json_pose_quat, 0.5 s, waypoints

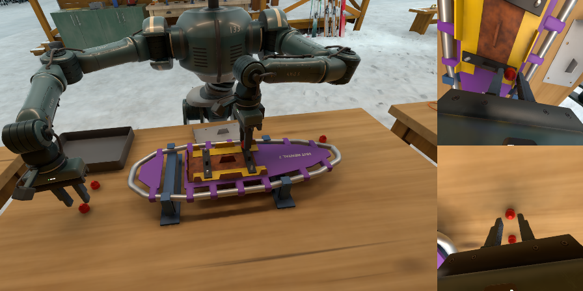R 539 -426 52, 0 0 -100, 14 -99 0, 32. L 434 43 107, 0 0 -100, -99 -11 0, 28. Base. Camera 917 -69 501, -77 5 -64, 10 99 -4
{"right": {"position": [0.539, -0.426, 0.052], "rotation": [0.001, -0.998, -0.070, -0.002], "gripper": 0.032}, "left": {"position": [0.434, 0.043, 0.107], "rotation": [0.000, -0.746, 0.666, 0.001], "gripper": 0.028}, "base": [0.000, 0.000, 0.000]}

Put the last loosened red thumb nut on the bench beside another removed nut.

{"left": {"rotation": [0.001, -0.251, 0.968, 0.001]}}
